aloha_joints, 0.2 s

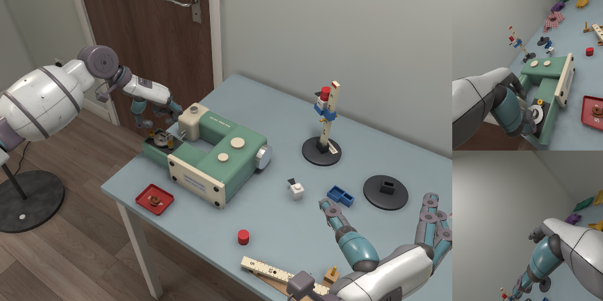R joints 100 37 -32 139 9 -103 126, 711 -155 450, 87 47 -15, 49 -86 13, 119, tips 21 -14 152, 30 130 154, 6 130 155. L joints 124 59 -75 67 107 -70 -37, 886 484 151, 1 -2 -100, -73 68 -2, 19, tips 24 -31 133, 25 -85 135, 8 -54 92. Torso joints 267. Base. Camera 314 -179 931, 55 41 -72, 58 -82 -2
[2.165, 1.030, -1.313, 1.172, 1.863, -1.221, -0.649, 0.16, 0.024, -0.031, 0.133, 0.025, -0.085, 0.135, 0.008, -0.054, 0.092, 1.742, 0.646, -0.560, 2.422, 0.151, -1.798, 2.192, 1.00, 0.021, -0.014, 0.152, 0.030, 0.130, 0.154, 0.006, 0.130, 0.155, 0.267, 0.000, 0.000, 0.000]

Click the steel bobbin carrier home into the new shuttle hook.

[2.196, 1.067, -1.296, 1.248, 1.853, -1.257, -0.588, 0.27, 0.022, -0.021, 0.140, 0.023, -0.096, 0.141, 0.008, -0.055, 0.092, 1.743, 0.646, -0.560, 2.421, 0.151, -1.798, 2.192, 1.00, 0.021, -0.014, 0.152, 0.030, 0.130, 0.154, 0.006, 0.130, 0.155, 0.267, 0.000, 0.000, 0.000]
